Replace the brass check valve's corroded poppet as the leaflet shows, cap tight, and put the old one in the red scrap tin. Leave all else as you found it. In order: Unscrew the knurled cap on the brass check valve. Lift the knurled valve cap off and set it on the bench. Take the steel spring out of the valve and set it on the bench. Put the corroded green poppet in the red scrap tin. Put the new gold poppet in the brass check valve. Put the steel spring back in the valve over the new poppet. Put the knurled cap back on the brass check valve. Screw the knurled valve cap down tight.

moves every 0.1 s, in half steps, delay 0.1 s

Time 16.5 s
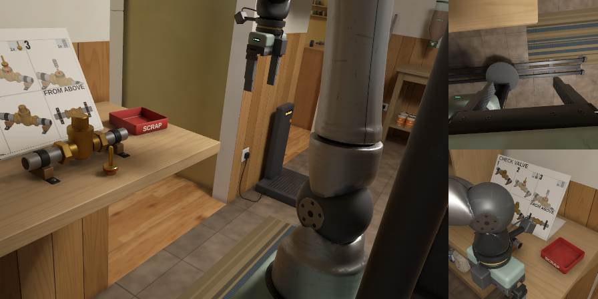C523 R530553483500600500554500584110e548479395

hold
R485502495500514500500
R463506489500536500500
R436510483500560500500
R413514476500580500500
R401516471500592500500
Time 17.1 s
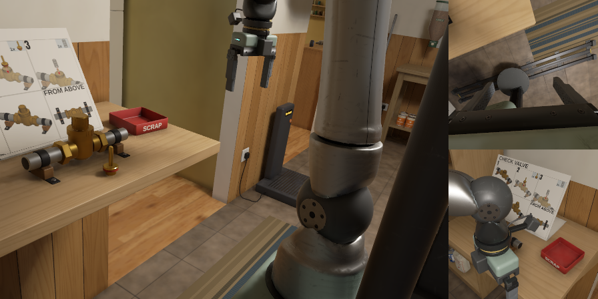C523 R520555480500600500579500561110e546479395

R398516470500596500500
R396514471500598500500
R395516470501598502500
R398516470501598502500
R398516470498598501500
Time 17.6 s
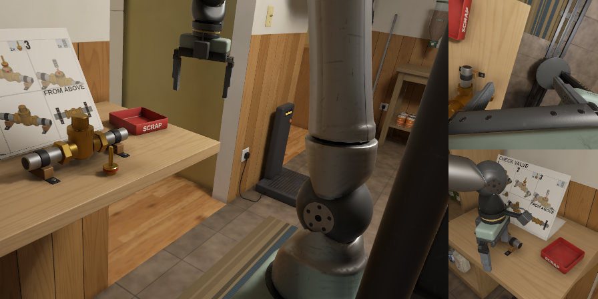C523 R491559472500600500597500474110e539480396

R398516470498598501500
R398516470501598502500
R398514470501598502500
R398516470500598500500
R398516470500598500500
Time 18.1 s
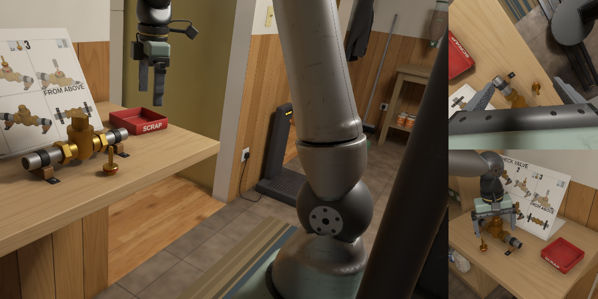C523 R463563464500600500536500407110e524484399

R397516469501598502500
R401516471501596502500
R402516473500592500500
R422514479500574500500e429542480
R448510487500552500500e425544454
